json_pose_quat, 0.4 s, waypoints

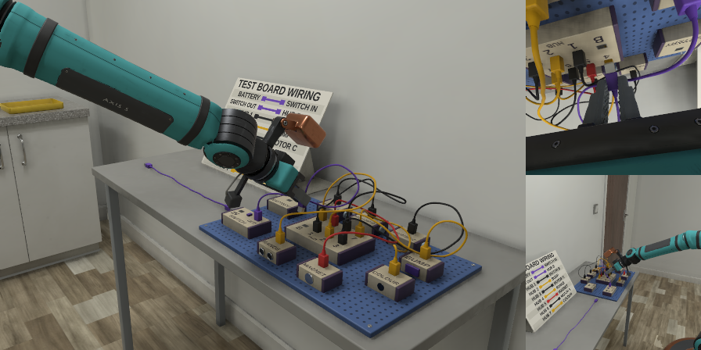R 568 -501 860, 66 -37 -66, 50 87 0, 14. Camera -285 -760 1199, 88 35 -31, 37 -93 0
{"arm": {"position": [0.568, -0.501, 0.860], "rotation": [0.400, 0.234, 0.880, -0.104], "gripper": 0.014}}

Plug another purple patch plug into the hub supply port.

{"arm": {"position": [0.576, -0.513, 0.836], "rotation": [0.401, 0.234, 0.879, -0.107], "gripper": 0.000}}
